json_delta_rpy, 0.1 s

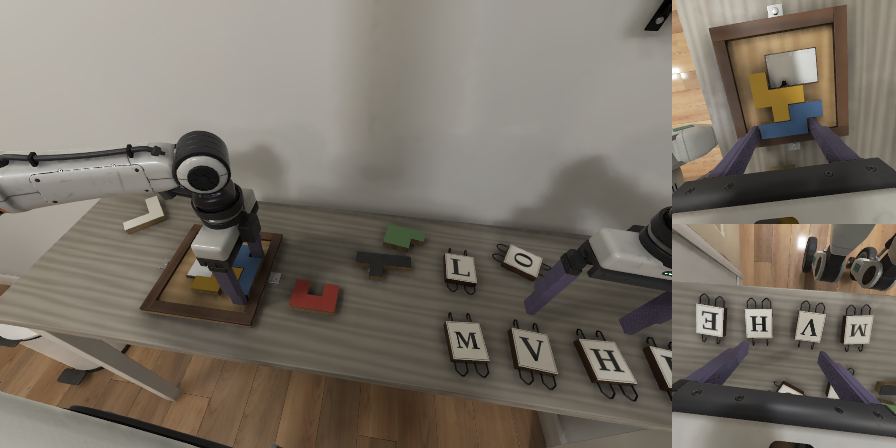R 427 -308 833, 0 0 -100, 0 100 0, 128. L 401 249 787, 0 0 -100, 100 8 0, 92. Base. Camera 147 18 1260, 66 15 -74, 23 -97 0

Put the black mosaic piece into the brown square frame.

{"left": {"position": {"x": -0.1, "y": 0.1, "z": 2.8}}}
